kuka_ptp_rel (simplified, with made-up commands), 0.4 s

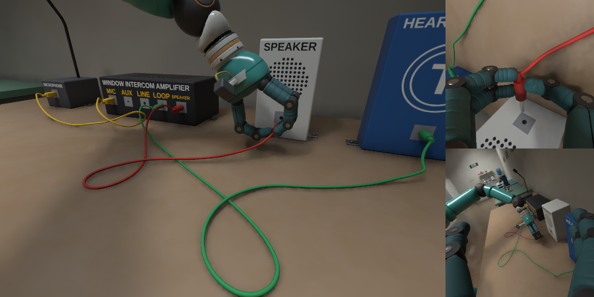R joints 51 50 21 103 -59 80 -108, 482 -215 343, 19 98 -7, 94 -20 -29, 126, tips 0 -75 146, 12 74 147, -12 74 147. L joints 107 64 -99 96 124 -36 -61, 552 86 37, 11 -58 -81, 13 81 -57, 6, tips 0 13 129, 12 -10 130, -12 -11 131. Torso joints 422. Base. Head 23 24. Camera 186 36 168, 84 35 -41, 39 -92 0

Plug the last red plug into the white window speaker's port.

L: PTP_REL {A1 -1.27, A2 -1.92, A3 2.42, A4 -5.57, A5 2.28, A6 -3.64, A7 -2.63}
L: GRIP(0.0)
